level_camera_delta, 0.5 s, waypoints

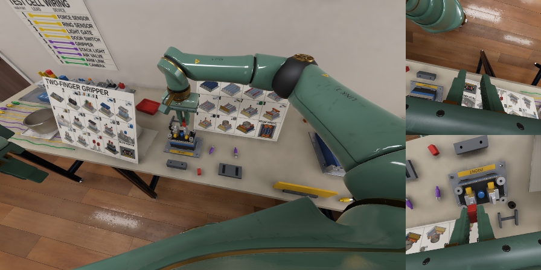R -71 383 358, 0 100 0, -98 0 18, 13. L -339 258 100, 0 100 -1, -98 0 19, 25. Base. Camera 554, 0 80 61, 100 0 0

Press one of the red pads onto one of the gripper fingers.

R501504499500499500487 L500500500 B500500500
